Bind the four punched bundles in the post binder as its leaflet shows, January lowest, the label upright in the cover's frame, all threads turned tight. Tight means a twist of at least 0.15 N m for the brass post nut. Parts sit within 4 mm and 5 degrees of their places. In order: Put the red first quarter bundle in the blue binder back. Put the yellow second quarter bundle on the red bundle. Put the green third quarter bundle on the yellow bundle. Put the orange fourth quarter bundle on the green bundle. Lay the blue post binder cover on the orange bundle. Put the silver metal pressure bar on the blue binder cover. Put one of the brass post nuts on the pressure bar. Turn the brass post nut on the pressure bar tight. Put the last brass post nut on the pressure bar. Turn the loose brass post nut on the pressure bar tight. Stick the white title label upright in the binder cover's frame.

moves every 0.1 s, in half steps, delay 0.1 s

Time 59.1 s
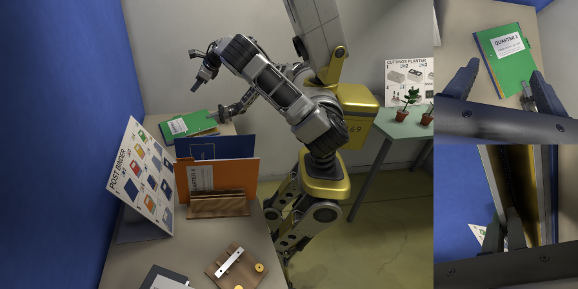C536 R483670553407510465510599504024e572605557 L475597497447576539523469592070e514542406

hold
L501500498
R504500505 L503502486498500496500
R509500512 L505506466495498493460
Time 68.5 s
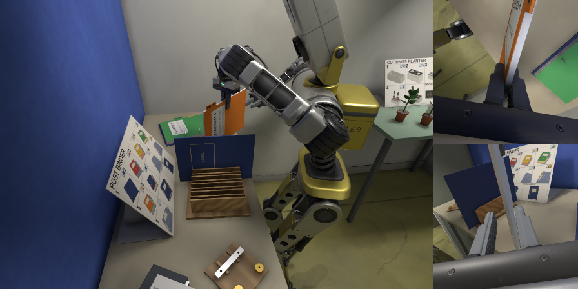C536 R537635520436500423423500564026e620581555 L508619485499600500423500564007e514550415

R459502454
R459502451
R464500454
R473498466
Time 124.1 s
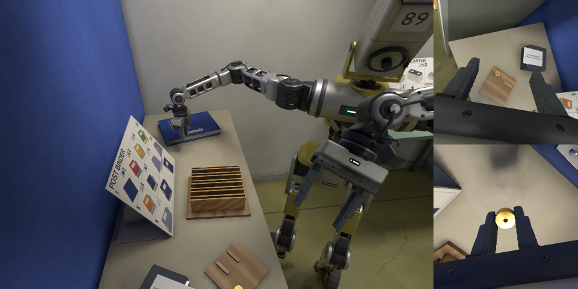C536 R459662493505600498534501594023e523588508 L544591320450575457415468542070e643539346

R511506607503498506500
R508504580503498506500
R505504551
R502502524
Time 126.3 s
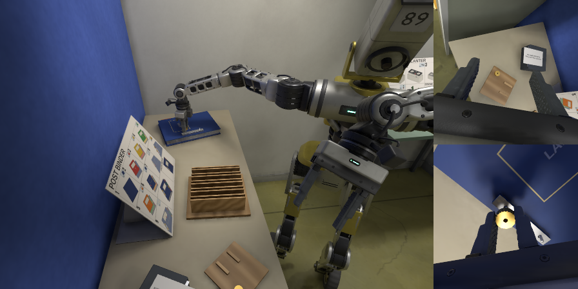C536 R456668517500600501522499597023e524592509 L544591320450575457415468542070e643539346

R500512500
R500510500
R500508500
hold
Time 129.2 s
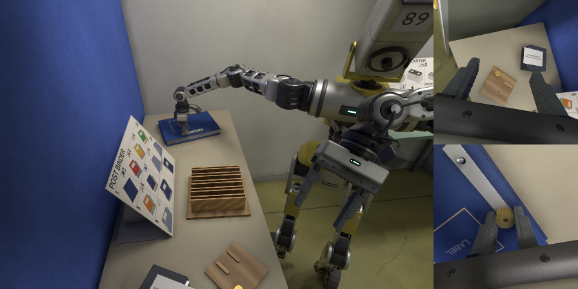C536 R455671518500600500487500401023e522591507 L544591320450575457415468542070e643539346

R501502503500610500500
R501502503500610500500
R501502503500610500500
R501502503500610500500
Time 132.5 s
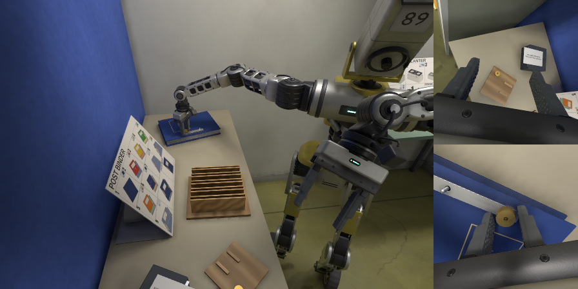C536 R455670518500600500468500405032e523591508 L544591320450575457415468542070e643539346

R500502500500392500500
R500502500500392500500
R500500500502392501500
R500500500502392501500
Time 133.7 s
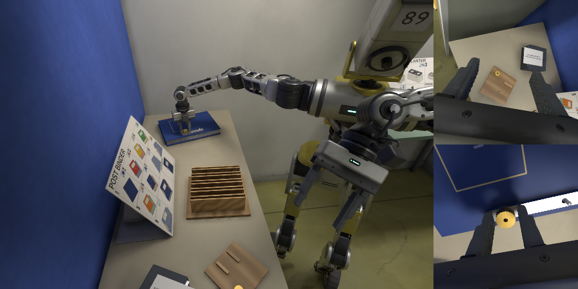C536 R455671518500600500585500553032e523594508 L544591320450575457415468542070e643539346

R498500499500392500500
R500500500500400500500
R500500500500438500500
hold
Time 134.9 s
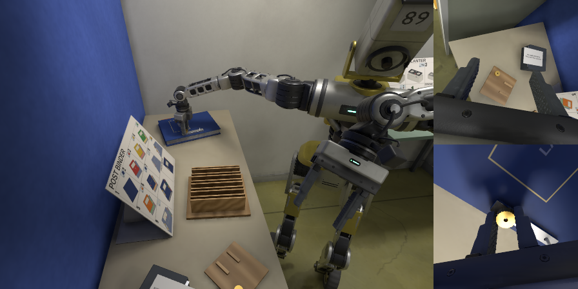C536 R455671518500600500546500589024e523595508 L544591320450575457415468542070e643539346

R500502500500606500500
R500500500500610500500
R500500500500610500500
R500500500500610500500
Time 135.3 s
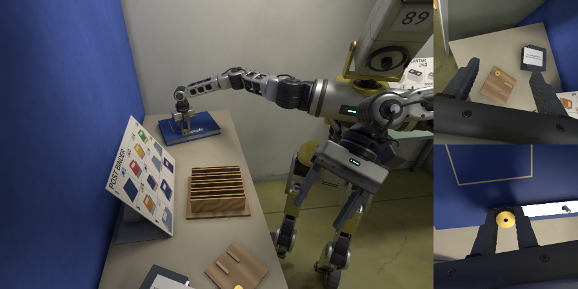C536 R455671518500600500593500537024e523594508 L544591320450575457415468542070e643539346

R500500500500610500500e498488499
R500500500500610500500
R500500500500610500500
R500500500500610500500
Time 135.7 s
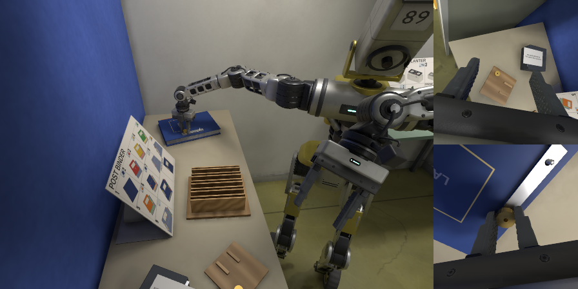C536 R455671518500600500585500447024e523592508 L544591320450575457415468542070e643538346

R500500500500610500500
R498500499500610500500
R498500499500610500500
R498500499500610500500
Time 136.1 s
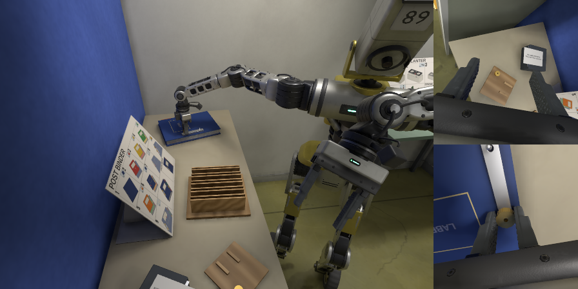C536 R456671518500600500518500402024e523591508 L544591320450575457415468542070e642538346

R499500502500610500500
R499500502498610499500
R499500502498610499500
R499500502500610500500
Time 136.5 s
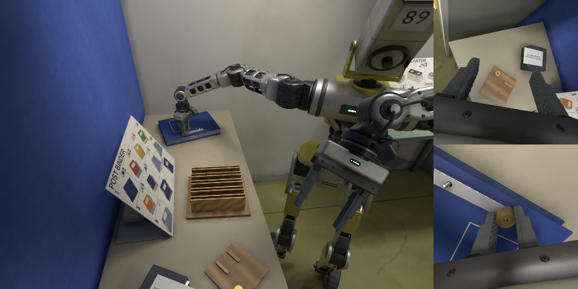C536 R456671518500600500440500420024e522591508 L544591320450575457415468542070e642538346

R499500502500610500500
R499500502500610500500
R499500502500610500500
R499500502500610500500
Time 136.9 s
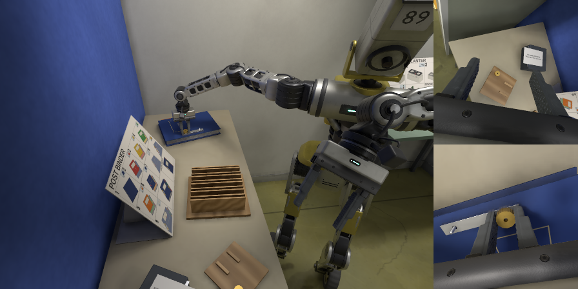C536 R455671517500600500400500491024e522589507 L544591320450575457415468542070e642538346

R499500502500610500500e493482496
R499500502500610500500
R499500502500610500500
R499500502500610500500
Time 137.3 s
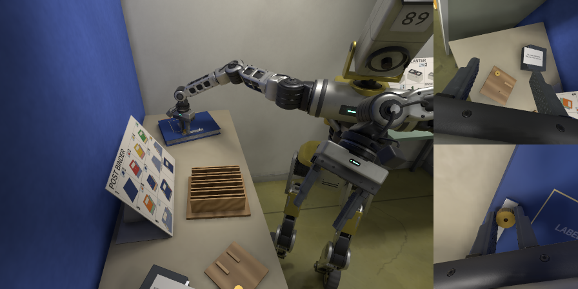C536 R455671518499600500426500567024e520586507 L544591320450575457415468542070e643539346

R499500502500610500500
R499500502500602500500
R500500500500564500500
R500500500500524500500
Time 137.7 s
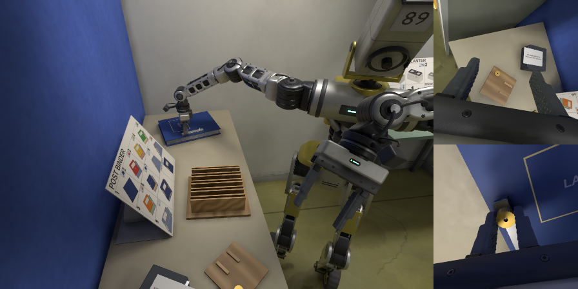C536 R455671518499600500485500599024e519584506 L544591320450575457415468542070e643539346

hold
hold
R500500500500500500510
R500498500500500500508
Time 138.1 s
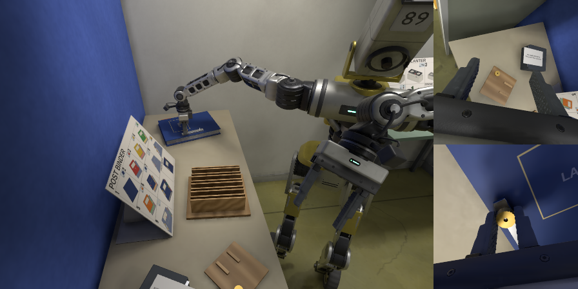C536 R455671518499600500488500599024e519584506 L544591320450575457415468542070e643539346

hold
hold
R502500501500492500500
R502500501500454500500
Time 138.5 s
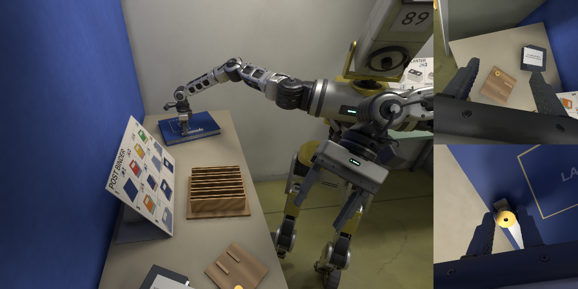C536 R455671518499600500487500599032e519584506 L544591320450575457415468542070e643539346

R500500500500412500500
R498500499500394500500
R500500500500390500500
R500500500500390500500
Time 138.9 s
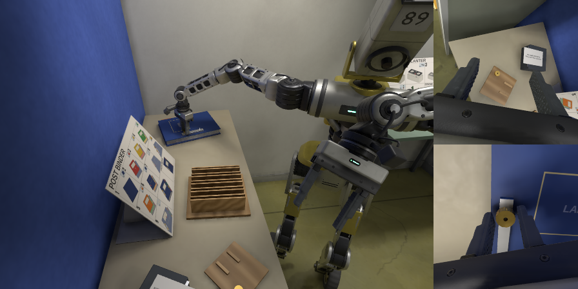C536 R455671518499600500430499571032e520586507 L544591320450575457415468542070e643539346

R500500500500390500500
R500500500500390500500
R500500500500390500500
R500500500500390500500
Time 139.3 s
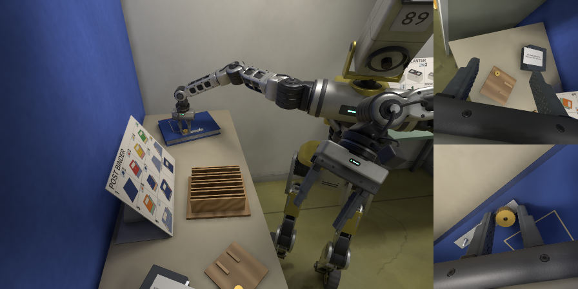C536 R455671518499600500400499496032e522588507 L544591320450575457415468542070e643539346

R500500500500390500500
R500500500500390500500
R500500500500390500500
R500500500500392500500
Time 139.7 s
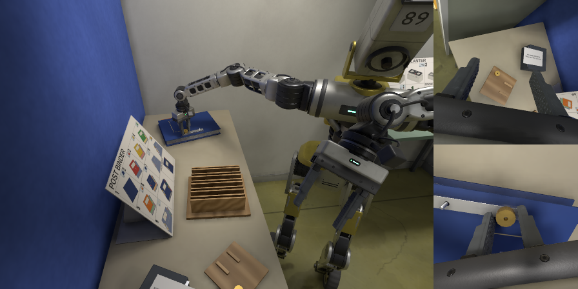C536 R455671518500600499436500423032e522590508 L544591320450575457415468542070e643539346

R500500500502392501500
R500500500502390501500
R500500500500390500500
R500500500500390500500
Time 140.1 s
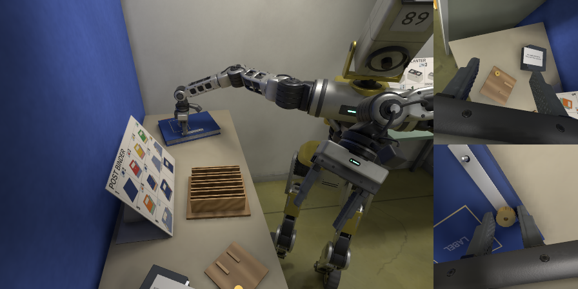C536 R455670518500600500523500403032e523592508 L544591320450575457415468542070e643539346

R500500500500390500500
R500500500500390500500
R500500500500390500500
R500500500500390500500
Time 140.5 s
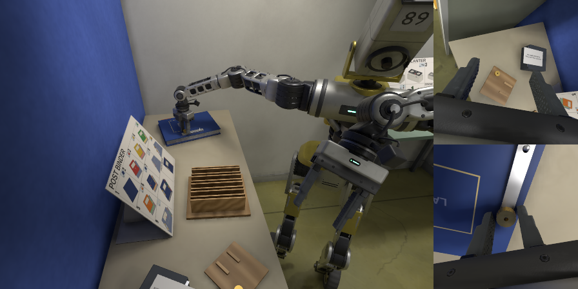C536 R455671518500600500582500443032e523593508 L544591320450575457415468542070e643539346

R500500500500390500500
R500500500502390501500
R500500500502390501500
R498500499500390500500
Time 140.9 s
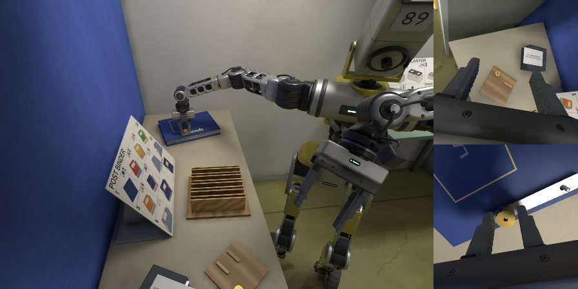C536 R455670518500600501595500533032e524594508 L544591320450575457415468542070e643539346

R500500500500392500500
R500500500500392500500
R500500500500398500500
R500500500500436500500
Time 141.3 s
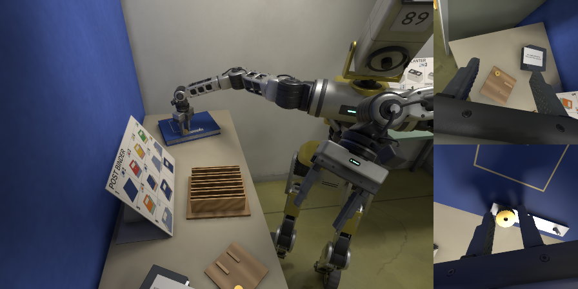C536 R455670518500600500550500587032e524594508 L544591320450575457415468542070e643539346

R500502500500478500500
R500500500500496500500
R500500500500500500468
hold
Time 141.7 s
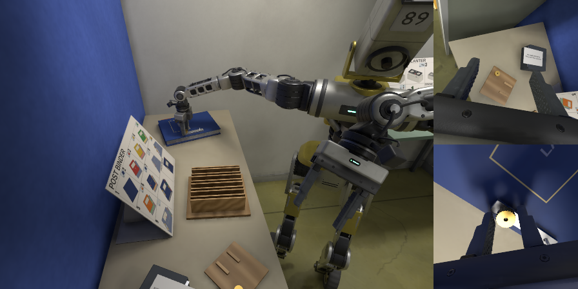C536 R455671518500600500532500595022e524595508 L544591320450575457415468542070e643539346

R500502500
hold
R500502500500508500500
R500502500500546500500
R500502500500588500500
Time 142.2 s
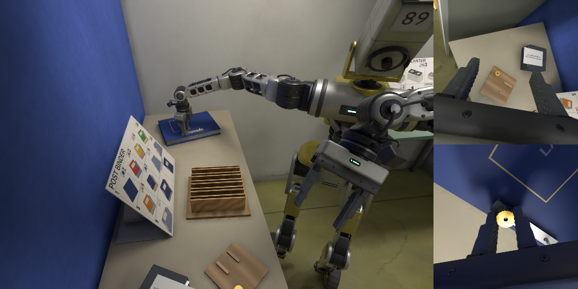C536 R455671518500600500535500594022e524595508 L544591320450575457415468542070e643539346

R500502500500606500500
R500502500500610500500
R500502500500610500500e498494499
R500502500500610500500
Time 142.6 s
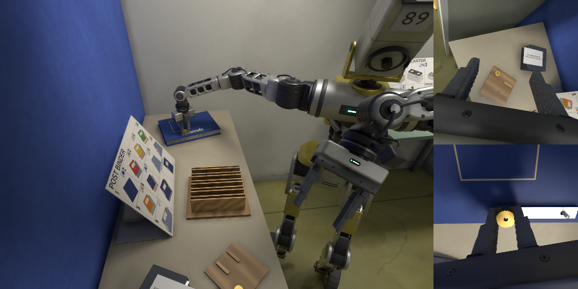C536 R455671518500600500593500537022e523594508 L544591320450575457415468542070e643539346

R500502500500610500500
R500502500500610500500
R500502500500610500500
R500502500500610500500
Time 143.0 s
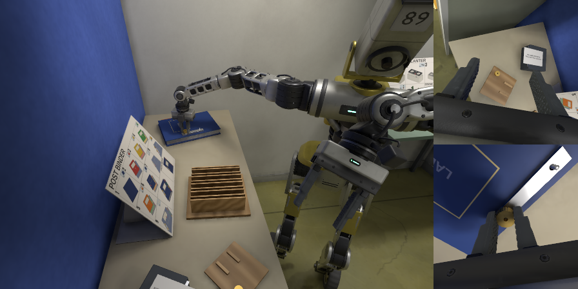C536 R455671518500600500590500456022e523593508 L544591320450575457415468542070e643539346

R498502499500610500500
R498502499500610500500e497492498
R498502499500610500500
R497502501500610500500
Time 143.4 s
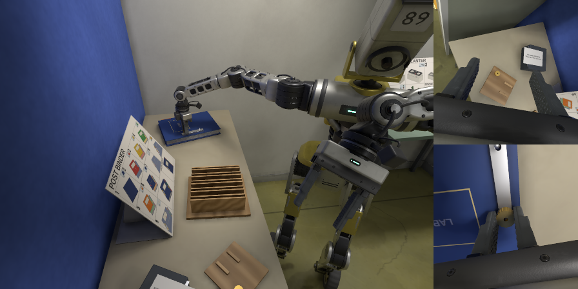C536 R456671518500600500528500404022e523592508 L544591320450575457415468542070e643539346

R499502502500610500500
R499502502500610500500
R497502501500610500500
R497502501500610500500
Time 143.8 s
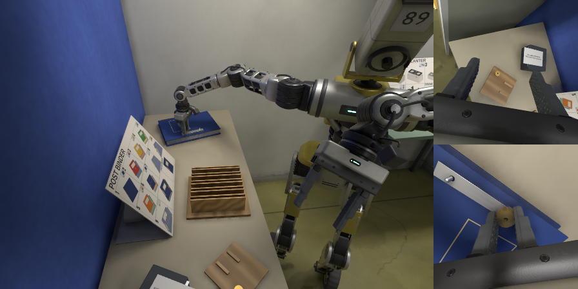C536 R456671518500600500448500415022e522591508 L544591320450575457415468542070e643539346

R499502502500610500500
R499502502500610500500
R499502502500610500500
R499502502500610500500e493484496
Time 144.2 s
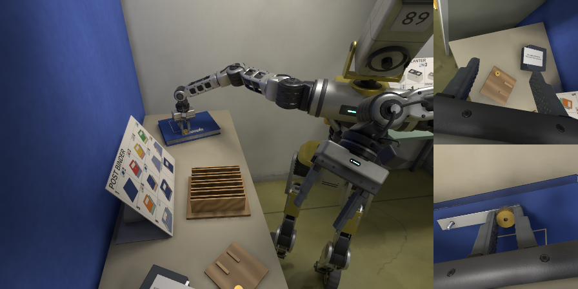C536 R455671517500600500402500481022e522589507 L544591320450575457415468542070e643539346

R499500502500610500500
R499500502500610500500
R499500502500610500500
R499500502500610500500
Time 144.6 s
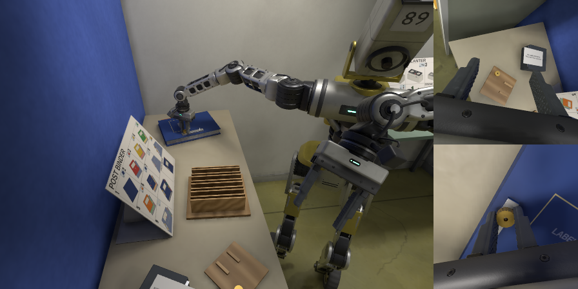C536 R455671518500600500414500551022e521587507 L544591320450575457415468542070e643539346

R499500502500610500500
R499500502500602500500
R500500500500564500500
R500500500500524500500
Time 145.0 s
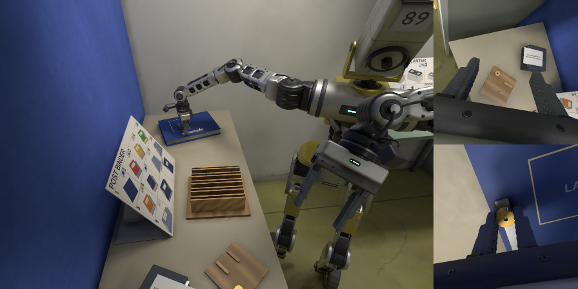C536 R455671518500600500484500599022e519584506 L544591320450575457415468542070e643539346

hold
hold
R500500500500498500510
hold
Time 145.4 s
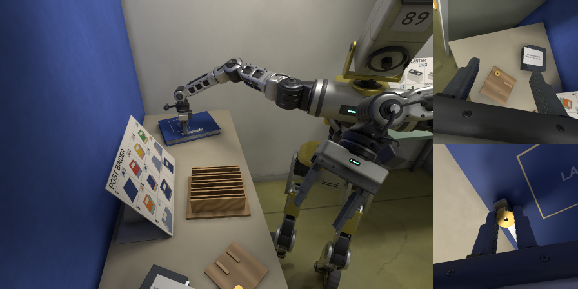C536 R455671518500600500488500599022e519584506 L544591320450575457415468542070e643539346

hold
hold
R500500500500494500500
R500500500500454500500
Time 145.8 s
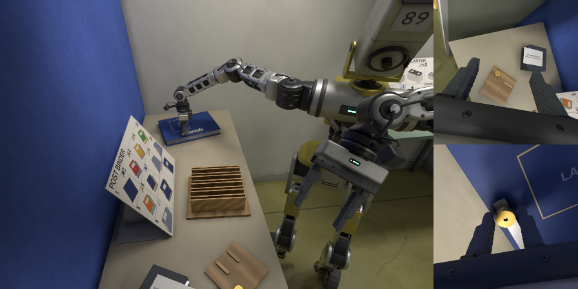C536 R455671518500600500487500599032e519584506 L544591320450575457415468542070e643539346

R500500500500412500500
R500500500500394500500
R500500500500390500500
R500500500500390500500
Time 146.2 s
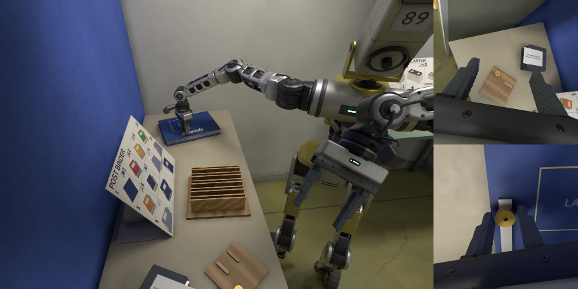C536 R455671518500600500438500578032e520586507 L544591320450575457415468542070e643539346

R500500500500390500500
R500500500500390500500
R500500500500390500500
R500500500500390500500
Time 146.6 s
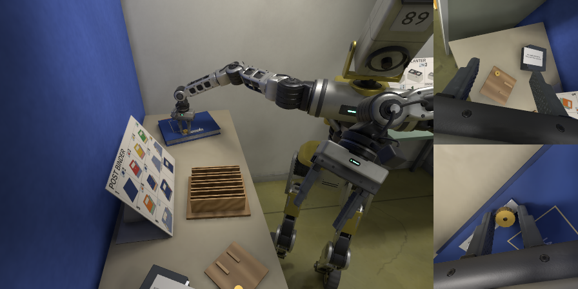C536 R455671518500600500400500496032e522589507 L544591320450575457415468542070e643539346

R500500500500390500500
R500500500500390500500
R502500501500390500500
R500500500500392500500
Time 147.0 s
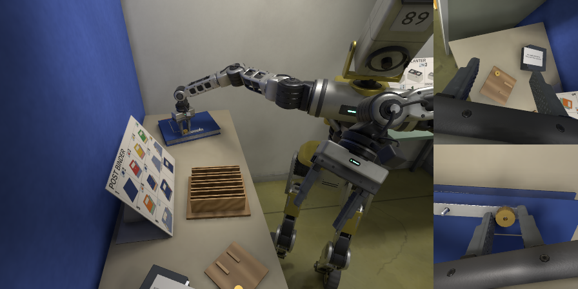C536 R455671518500600500436500423032e522591508 L544591320450575457415468542070e643539346

R500500500500392500500
R500500500500390500500
R500500500500390500500
R500500500500390500500
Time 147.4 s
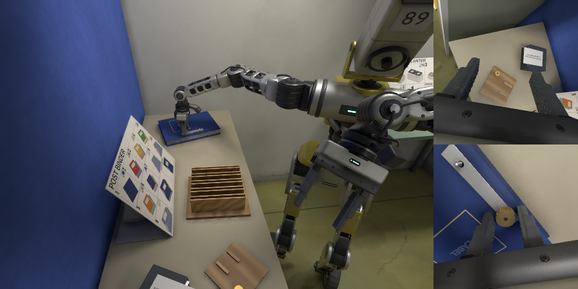C536 R455671518500600500513500401032e523592508 L544591320450575457415468542070e643539346

R500500500500390500500
R500500500500390500500
R500500500500390500500
R500500500500390500500
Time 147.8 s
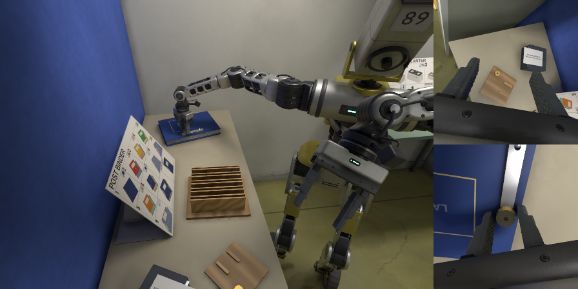C536 R455671518501600500582499443032e523593508 L544591320450575457415468542070e643539346

R500500500500390500500
R500500500499390502500
R500500500499390502500
R500500500500390500500
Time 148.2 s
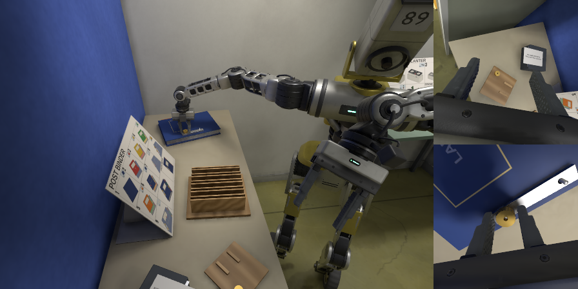C536 R455671518500600500598500522032e524594508 L544591320450575457415468542070e643539346

R500500500502390501500
R498500499500390500500
R500500500500398500500
R500500500500436500500
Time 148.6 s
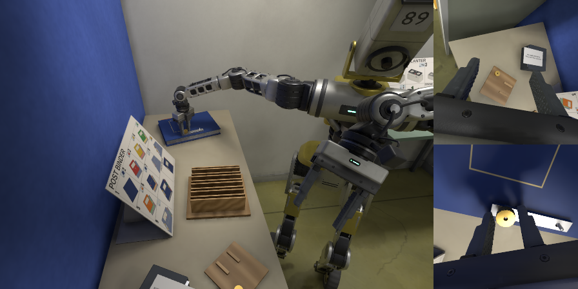C536 R455671518500600500550500587032e524595508 L544591320450575457415468542070e643539346

hold
hold
R500500500500500500468
R500502500
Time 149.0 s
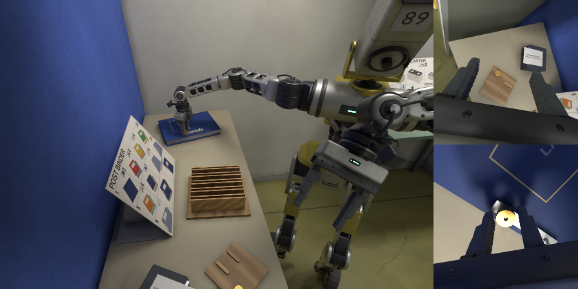C536 R455671518500600500533500594032e524595508 L544591320450575457415468542070e643539346

hold
hold
R500502500500508500500
R500502500500546500500
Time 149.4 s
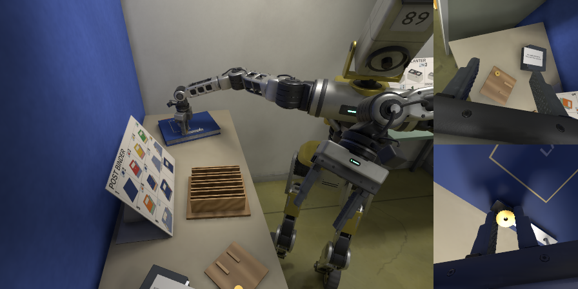C536 R455671518500600500535500594024e524595508 L544591320450575457415468542070e643539346

R500502500500588500500
R500502500500606500500
R500502500500610500500
R500502500500610500500e498492499
